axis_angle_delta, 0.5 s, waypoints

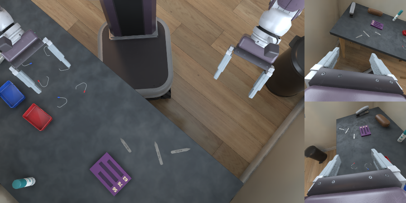R 317 -197 166, 62 54 -57, 65 -76 -2, 94. L 372 297 168, 64 -43 -63, -55 -83 1, 94. Camera 553 65 882, -20 1 -98, 7 100 0

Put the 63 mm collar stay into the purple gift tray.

right position: 0.0 0.0 -3.3
left position: -0.1 -0.1 -3.5
